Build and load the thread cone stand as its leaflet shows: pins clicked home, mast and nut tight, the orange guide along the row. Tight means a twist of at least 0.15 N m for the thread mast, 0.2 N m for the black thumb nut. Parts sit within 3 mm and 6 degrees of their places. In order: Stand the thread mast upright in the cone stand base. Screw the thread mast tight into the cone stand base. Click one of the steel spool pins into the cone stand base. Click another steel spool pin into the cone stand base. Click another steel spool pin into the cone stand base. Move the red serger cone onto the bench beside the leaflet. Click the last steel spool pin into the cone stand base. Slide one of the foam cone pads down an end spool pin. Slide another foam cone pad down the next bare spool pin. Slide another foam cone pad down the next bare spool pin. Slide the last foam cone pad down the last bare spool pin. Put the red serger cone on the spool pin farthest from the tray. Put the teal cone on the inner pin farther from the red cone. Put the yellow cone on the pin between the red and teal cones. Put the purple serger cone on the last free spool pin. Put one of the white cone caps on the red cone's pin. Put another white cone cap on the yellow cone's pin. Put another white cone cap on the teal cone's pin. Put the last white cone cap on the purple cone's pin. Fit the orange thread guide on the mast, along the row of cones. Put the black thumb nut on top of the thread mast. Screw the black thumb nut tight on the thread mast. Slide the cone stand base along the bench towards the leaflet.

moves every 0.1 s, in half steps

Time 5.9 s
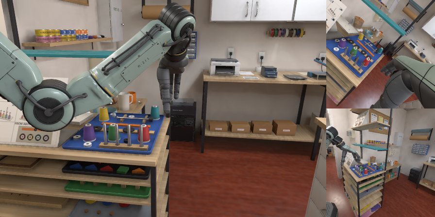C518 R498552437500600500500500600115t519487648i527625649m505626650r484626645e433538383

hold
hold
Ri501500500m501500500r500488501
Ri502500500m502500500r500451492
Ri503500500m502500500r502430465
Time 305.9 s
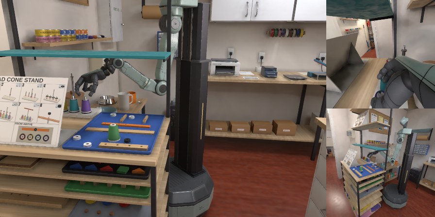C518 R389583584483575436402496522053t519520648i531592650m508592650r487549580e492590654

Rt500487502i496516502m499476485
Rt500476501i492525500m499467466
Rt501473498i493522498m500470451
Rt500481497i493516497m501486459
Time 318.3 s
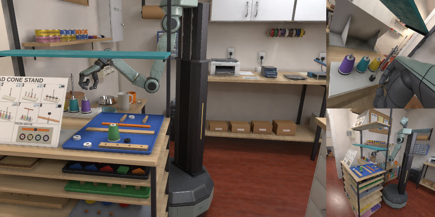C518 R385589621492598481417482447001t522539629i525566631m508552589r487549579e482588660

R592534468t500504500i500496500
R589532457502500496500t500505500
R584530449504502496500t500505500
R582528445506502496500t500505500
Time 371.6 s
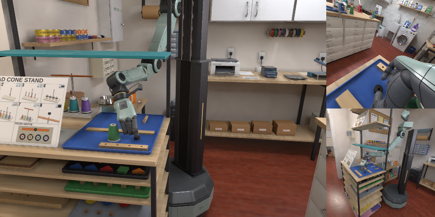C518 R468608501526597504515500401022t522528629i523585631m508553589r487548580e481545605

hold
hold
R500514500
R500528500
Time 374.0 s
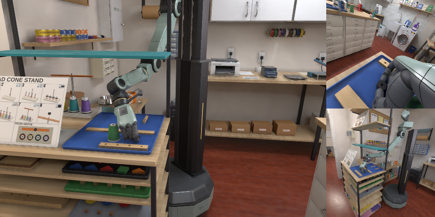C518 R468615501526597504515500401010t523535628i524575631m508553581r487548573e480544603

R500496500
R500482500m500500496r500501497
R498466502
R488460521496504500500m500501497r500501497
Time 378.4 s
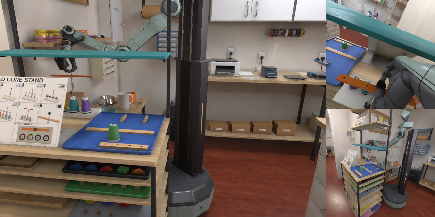C518 R366558606525597492472500404010t523535629i524575630m508554576r487551568e434535653

R502506502496500502500
R502508502496500502500
R500508502
R500510502
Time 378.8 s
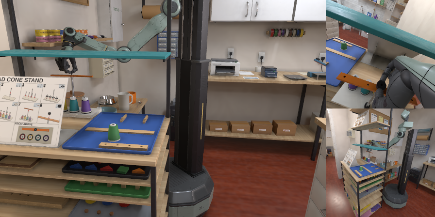C518 R366560606524597490472497404010t523535629i524575630m508554576r487551568e436536653

R500508500
R500506500
Ri500494498
hold
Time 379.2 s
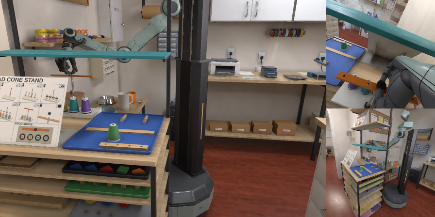C518 R366561606524597490472497404010t522535629i524575630m508554576r487551568e436536653

hold
hold
R502500502502532498500i501495498
R502500504504564498500t500501499i500498499
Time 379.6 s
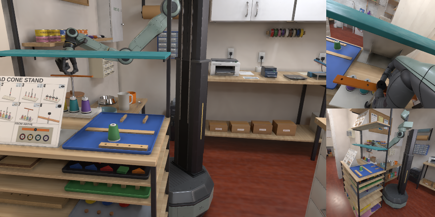C518 R366561606524596489462499407011t522535629i524575630m508554576r487551568e438539654

R502498504504574500500t500499500i500499500
R504498504502576500500t501500500i500499500
R504500502500576500500t500501500
R502500502500574500500t500501500
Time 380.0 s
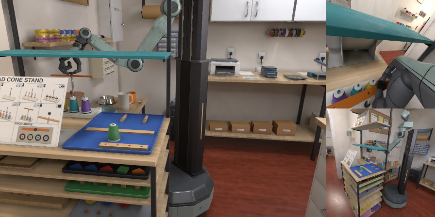C518 R366561606513597478413500450012t522534629i523576631m508554576r487551568e452550653

R502500502500576500500
R504500502500576502500
R504500502500576502500i500498499
R504500500502574500500
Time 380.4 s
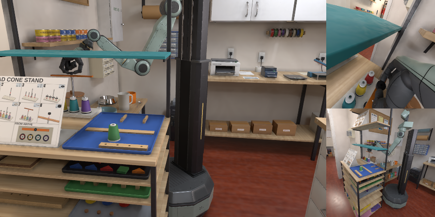C518 R366561607498596473400500507012t522534630i523576631m508554576r487551568e463556648

R504502498502574500500i500497498
R504502498502576500500t500499499i500499498
R504500498502576498500t501495499i500503498
R504500498502566500500t500494500i499506499m500499506r500498505
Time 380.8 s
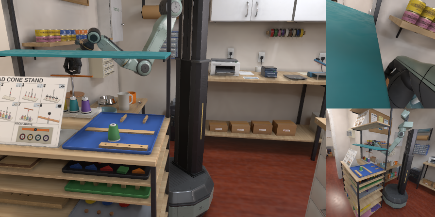C518 R366561607486596478416500555014t522532629i523577630m508554576r487551568e465555640

R500500498502514500500t500495500i499507500m500499507r500497508
R498502500502460498500t500499500i500504501m500500507r500497508
R498500504502436498500t500502500i500501501m500500507r500499506
R496500502500430500500m499500506r500500504
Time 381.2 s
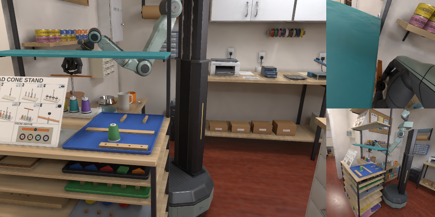C518 R366561607491597476407500536020t522529629i523583630m508553586r487548577e465556642

R496502500500430500500
R498502498500432500500m500500502r500500502
R498500496498432498500
R496498498498430498500
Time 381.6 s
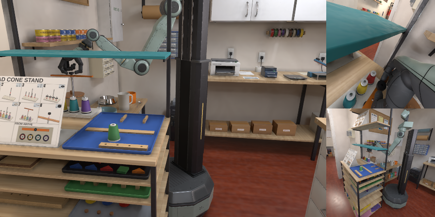C518 R366561606502597475400500491019t522530629i523583631m508553589r487548580e462555649

R496498500498430500500
R496500498498432500500
R498500496498432500500
R498498496498430500500
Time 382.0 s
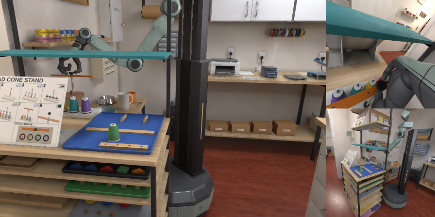C518 R366561606516597480422500438019t522530629i523583631m508553589r487548580e452550653

R498498498500430498500
R498498498500432498500
R498498498498432500500
R500498496498436500500
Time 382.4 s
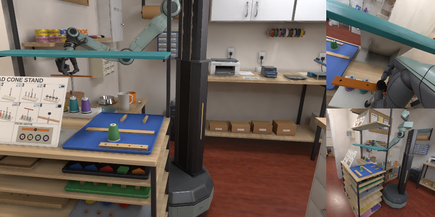C518 R366561606524597491464500407019t522530629i523583631m508553589r487548580e439540653

R500498498498460500500
hold
R502498500
hold
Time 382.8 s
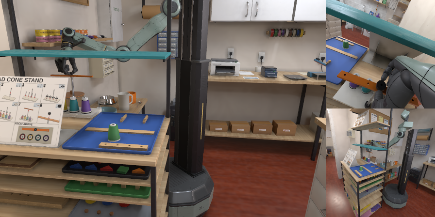C518 R366561606525597493475499403019t522530629i523583631m508553589r487548580e435535653

Rt500501500i500498500
Rt500505500i500495500
hold
Ri501496500
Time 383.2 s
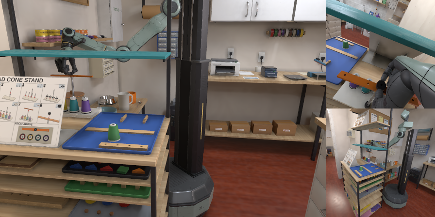C518 R366561606525597493474500403013t522534629i523578631m508553589r487548580e435535653

Rt500497500i500499500
Rt500500499i500498499m500500499r500501499
Rt501504497i501494497m500500496r500500497
Rt501509496i502491496r500500496
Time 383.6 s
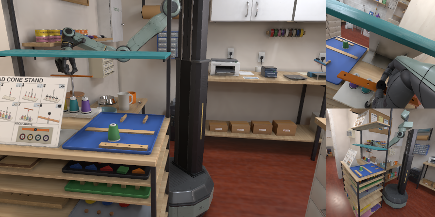C518 R366561606525597493474500403011t523534628i524576630m508553586r487548578e435535653

Rm500500496
Rt500509497i501491497m500500496r500500496
R500498500502506500500t500508498i501492497m500500496
R500498502502532500500t500506498i501493498m500500496r500500497
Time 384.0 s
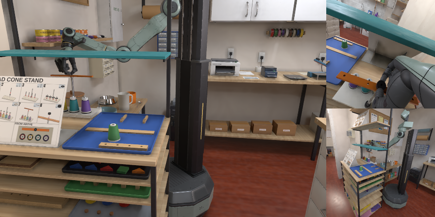C518 R366561606525597492469500405010t522535628i524575630m508553581r487548573e435536653

R502498504500558500500t500504499i501495499m500500496r500501497
R502498504500572500500t500502499i500497499r500501497
R502500504500576500500t500501499i500497499m500501497r500501497
R504500502500576500500i500498499m500501500r500502499
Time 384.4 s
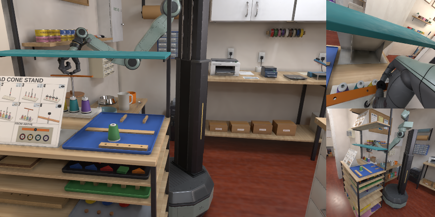C518 R366561606517597480423500436010t522535629i523576631m508553577r487550570e448547654

R504500502500576500500t501500500m500500502r500501501
R502500502500576500500t501499500m500499504r500500503
R504500502500576500500i500498499m500499505r500499504
R504502500502576500500m500499505r500499504
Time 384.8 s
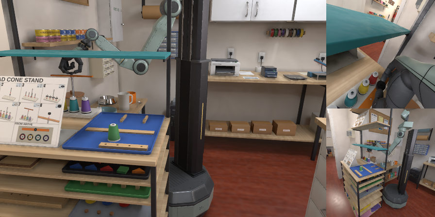C518 R366561607503596473401500490011t522534629i523576631m508552582r487550573e460555650

R504502500502576500500r500499503
R504500500502576500500t500502499i500497499m500500501
R504500498502576500500r500500499
R504502498502576500500t500501500i500499500r500500499
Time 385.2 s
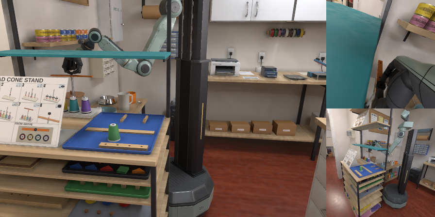C518 R366561607487596476412500547011t522535629i523576631m508552584r487549575e465556643

R504502498502570500500t500499500i500501500
R502500498504518498500
R498502500504456498500t500498500i500501500
R496502504502428498500t500498500i500501499
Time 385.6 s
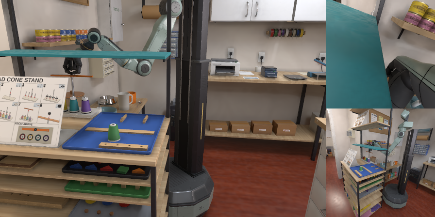C518 R366561607488597477411500545013t522533629i523577631m508552584r487549574e465555640

R496500502500422498500t500497500i499503499
R496500500498422500500t500496501i499504500
R496502498498422500500t500498500m500500501r500500501
R498502498500422500500i500502500m500500503r500500503
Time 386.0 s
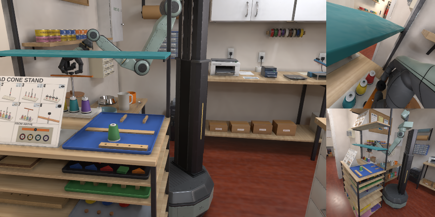C518 R366561606503597475401500488019t522529629i523581631m508552585r487549575e462556649

R496500498498422500500t500501500m500500504r500500504
R496498498498422498500t500501500r500500504
R498498498500422498500m500500502
R498500498498422500500
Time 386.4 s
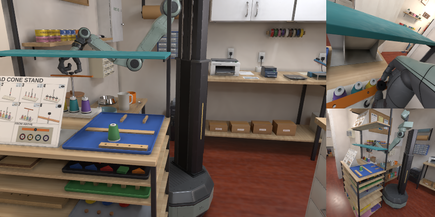C518 R366561606517597482425501434018t522530629i523582630m508552589r487549579e451550653

R498500496498422500500t500502500i500499500m500500501
R498498496498422498500t500505500i500495500
R498498498500428498500
R500498500500476500500
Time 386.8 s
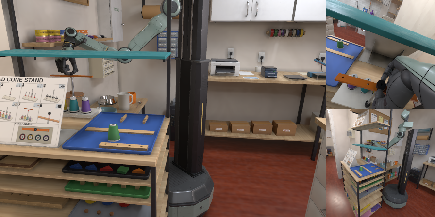C518 R365561606524597492468500405013t522534629i523578631m508552589r487549579e437537653

R502498500498536500500t500499499
R504498504500568500500t501503498i501496498m500500498r500500498
R504498504500576500500t501507497i501493497m500500496r500500496
R504500502500578500500t501508497i502491496
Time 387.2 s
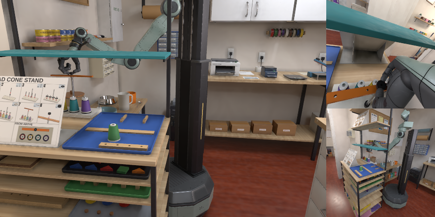C518 R366561606518597481426500433009t522536628i523576630m508552586r487549576e447547654

R502502502500578500500t501508497i502490496m500500496r500500497
R502500502500576500500t501507498m500500496r500500497
R504500502500576500500i501492497m500500496r500500497
R504500500500578502500t501505499i501494498m500500496r500501497
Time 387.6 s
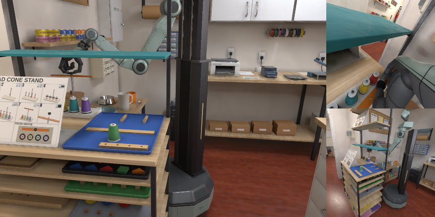C518 R366561607504596474401500486009t522536628i524576630m508552581r487549573e460555650

R504500500502578502500t500503499i500495498m500500496r500501497
R504500500502576500500t500502499i500496498m500500496r500501497
R502502498502576500500t500501500i500497499m500501498
R502502498502576500500i500499500m500500501r499500500
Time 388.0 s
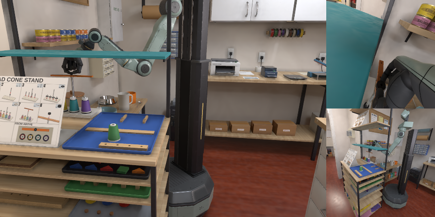C518 R366561607489596476410500544010t522536628i523576631m508553577r487550569e465556643

R504500498502576500500t500500499i501500500m500500502r500500502
R502500498502554500500t500499500
R500502500502522500500i500500499
Rt500499500i499501499
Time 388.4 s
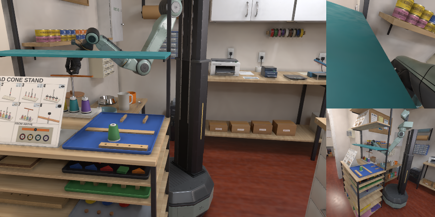C518 R366561607481596481429500570011t522535628i524577631m508553579r487550571e464554636

Rt500498500i499502500
Rt501495500i500505500
R498500498t500495500i500504500
R498500498500498498500t500498500m500500502r500499502
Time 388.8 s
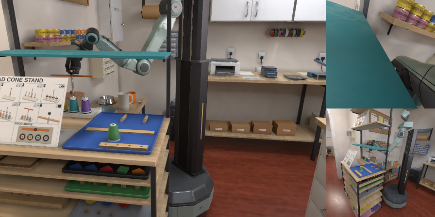C518 R366561607481597482428500570018t523530628i523582631m508553579r487550571e464553636

R498500500500474498500m500500506r500498505
R498500502500442500500m500500507r500499506
R498500502500426500500m500500507r500499505
R498498502498424500500r500500503
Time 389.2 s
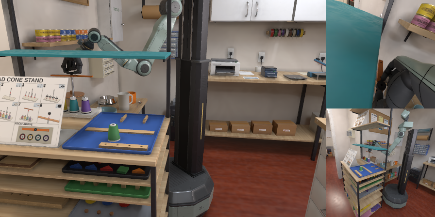C518 R366561606492597476406500533018t522530628i523582631m508552588r487548578e465556642

R496498500498422500500t500500501
R496500500498422500500m500500501r500500501
R496500500498424500500
R496500500498424500500
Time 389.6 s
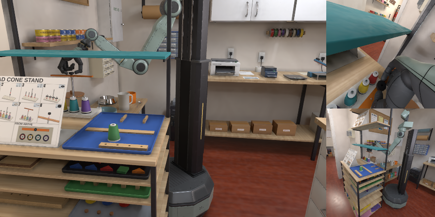C518 R366561606505597476402501482018t522530629i523582631m508552589r487548579e460555650

R496498498498422500500
R498498498498422500500
R498500498498424500500
R498500498498424498500t500501500i500499500
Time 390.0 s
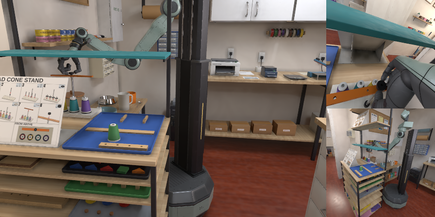C518 R366561606518597483429501430018t522530629i523582631m508552589r487548579e448547653

R498498498498424498500t500505500i500495500
R498498496498428500500i500495500
R500498498498472500500i500496500
R502498500500532500500t500498499i500499499
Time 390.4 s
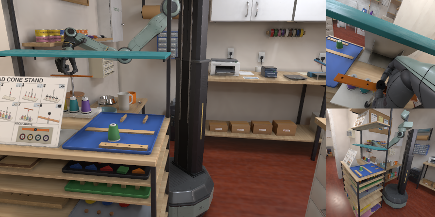C518 R365561606524597490461500408012t522533629i523577631m508552589r487548579e437538653

R504498504500566500500t500502498i501496498m500500499r500500499
R504498504500576500500t501507497i502493497m500500496r500500496
R504500502500578500500t501509497i502491496
R502502502500576500500i501491496m500500496r500500496
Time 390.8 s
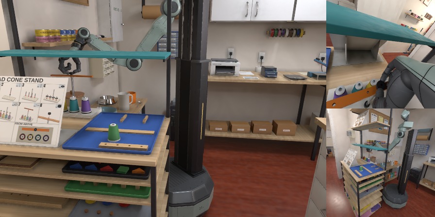C518 R366561606515597479417500444010t522536627i524576630m508552585r487548576e451549653

R504500502500576500500t501508497i501490496m500500496r500500497
R504500502500578502500t501507498i501491497m500500496r500500497
R504500500500578502500t501505498i501493497m500500496r500501497
R504500500502576500500t500504499i501494498m500500496r500501497
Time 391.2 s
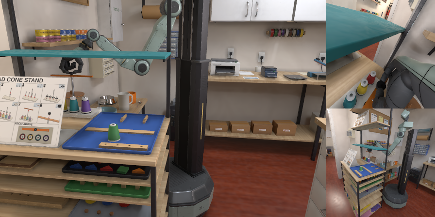C518 R366561606502596473400500492009t522536628i524576631m508552581r487549572e462556649

R502500500502576500500t500502500i501495498m500500496r500501497
R502500500502578500500t500501500i501497498m500501497
R504502498502578500500t500501500i500498499m500501500r500500499
R502502498502576500500t500500499i500499500m500500502r500500502
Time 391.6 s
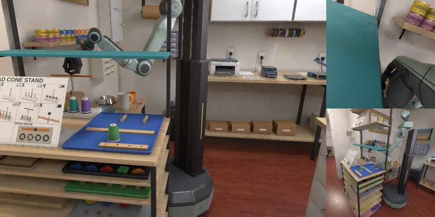C518 R366561606486596478417501556010t522536628i524576631m508553577r487550569e465555641

R500502500502536500500i499500500
R498502500502472500500t500499500i500501500
R496500502502434500500
R496500504500424500500t500498500i500501499
